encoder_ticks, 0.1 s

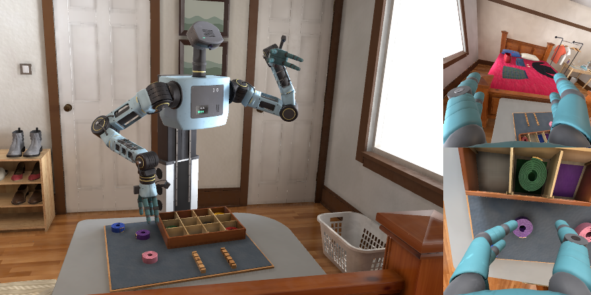R joints -55 32 22 131 37 -80 25, 193 -374 101, -1 1 -100, 95 -33 -1, 58, tips 19 -6 131, 19 68 130, -19 92 115, -19 -28 131. L joints 58 41 4 140 -108 88 -49, 407 157 711, 79 -59 -13, -56 -80 21, 112, tips 19 66 131, 19 -66 131, -19 -66 131, -19 66 131. Torso joints 760. Base. Camera 1416 -1171 739, -69 68 -24, 69 72 4
1421,2409,2297,3536,2467,1134,2332,58,19,-6,131,19,68,130,-19,92,115,-19,-28,131,2709,2509,2091,3636,821,3053,1487,112,19,66,131,19,-66,131,-19,-66,131,-19,66,131,760,0,0,2048

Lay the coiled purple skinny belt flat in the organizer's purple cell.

1409,2310,2338,3465,2441,1197,2252,58,19,-6,131,19,69,130,-19,92,116,-19,-28,131,2706,2510,2092,3638,821,3053,1487,112,19,66,131,19,-66,131,-19,-66,131,-19,66,131,761,0,0,2048
